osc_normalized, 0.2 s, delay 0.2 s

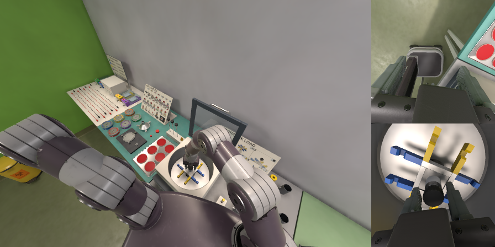R 363 82 949, 0 0 -100, -12 99 0, 46. L 102 485 1067, 0 1 -100, 98 -18 0, 94. Base. Camera 18 24 1745, 66 18 -73, 26 -97 0

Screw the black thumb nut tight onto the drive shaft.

[-0.002, 0.001, 0.001, -0.002, 0.001, 0.037, 1.00, 0.000, 0.000, 0.000, 0.000, 0.000, 0.000, -1.00, 0.000, 0.000, 0.000]
